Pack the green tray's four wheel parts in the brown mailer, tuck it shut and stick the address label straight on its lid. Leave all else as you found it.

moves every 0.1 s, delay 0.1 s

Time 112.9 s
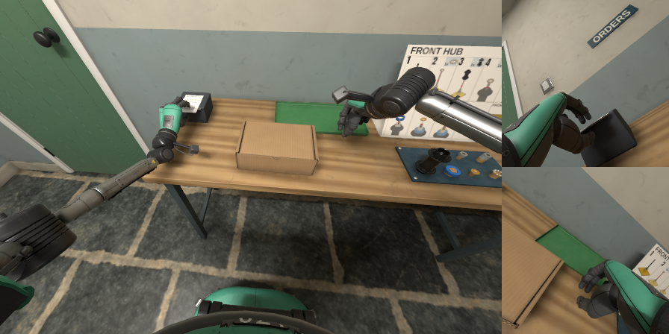C552 R566589351500600506515494599012t515533624i524561625m506561625r490541566l479539560e613548254 L437603398510542590495591458021t515471624i523435625m507435625r490460566l479461560e404576270 E505545

hold
R500500500 L500500500t500495500i501504500m500504500
hold
Lt500495500i500504500m500504500
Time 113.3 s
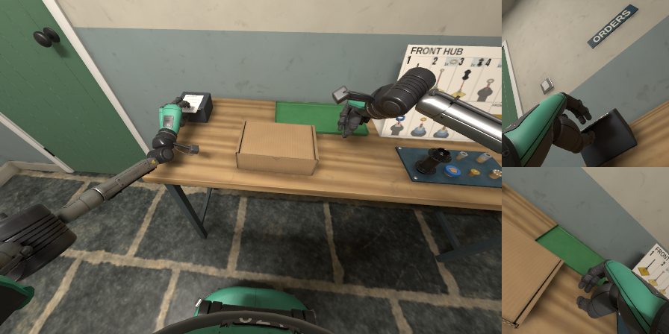C552 R566589351500600506515494599013t515533624i524561625m506561625r490541566l479539560e613548254 L437603398510542590495591458015t515468624i524438625m507438625r490460566l479461560e404576270 E505545

Lt500496500i500504500m500504500
Lt500496500i500504500m500504500
Lt500496500i500505500m500505500
Lt500496500i500505500m500505500
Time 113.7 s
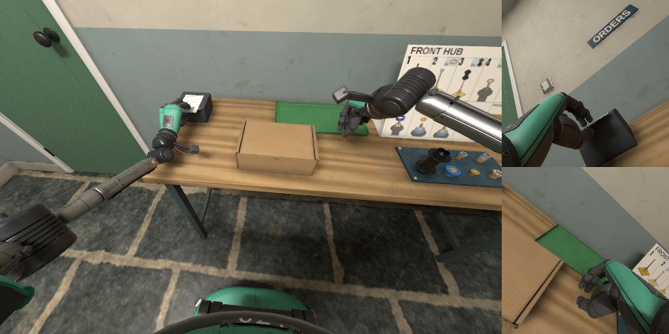C552 R566589351500600506515494599013t515533624i524561625m506561625r490541566l479539560e613548255 L437603398510542590495591458005t515463624i524443625m507443625r490460566l479461560e404576271 E505545

Lt500496500i500505500m500505500
Lt500495500i500505500m499500500
Lt500496499i499502499m499502499
Lt501488495i498505497m499506497r500500498l500500498
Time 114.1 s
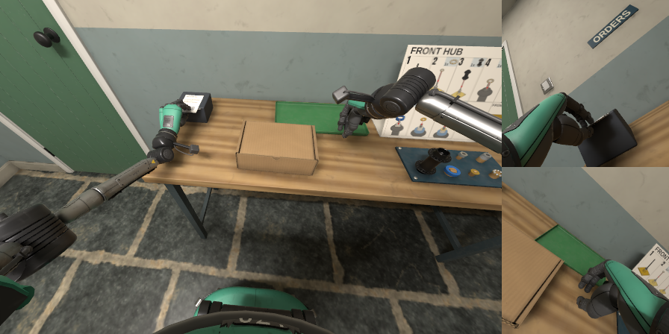C552 R565589351500600506515494599013t515533624i524561625m506561625r490541566l479539560e613548255 L437603398510542590495591458001t515461625i525445626m506445625r490460566l479461560e404576271 E505545

Lt502481491i497509495m500510495r500500497
Lt502481491i497511495m500511494l501500497
L500501500t502482493r500500497
Lt501483493r500500497l501499497
